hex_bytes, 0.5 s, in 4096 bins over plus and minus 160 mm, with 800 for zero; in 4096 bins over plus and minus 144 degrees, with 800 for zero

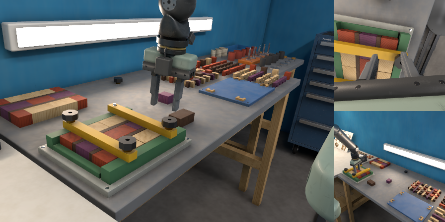R 13 237 627, -5 100 2, 92 5 -39, 44. Base. Camera 351, 3 38 92, 100 -7 0

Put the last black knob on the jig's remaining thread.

BF34568338728176F991E800800800
